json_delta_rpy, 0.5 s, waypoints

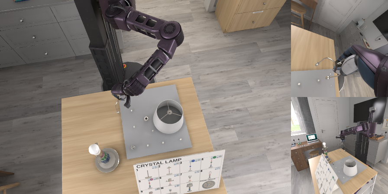R 118 -507 301, 1 1 -100, -95 30 0, 10, tips 13 24 104, 13 54 105, 6 38 53, -9 35 47, -19 36 43. Base. Camera 324 -924 1248, -8 42 -91, 99 12 -3

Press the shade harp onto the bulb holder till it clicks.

{"arm": {"position": {"x": -12.5, "y": -154.3, "z": 93.1}, "rotation": {"roll": -0.7, "pitch": 0.4, "yaw": 34.8}, "grip": 0.00, "thumb": {"thumb_x": 1.3, "thumb_y": 16.1, "thumb_z": -4.9}, "index": {"index_x": 2.3, "index_y": -15.6, "index_z": -5.4}, "middle": {"middle_x": 0.0, "middle_y": 0.0, "middle_z": -0.1}, "ring": {"ring_x": -0.2, "ring_y": 0.2, "ring_z": -0.1}, "little": {"little_x": 0.5, "little_y": -0.5, "little_z": 0.4}}}
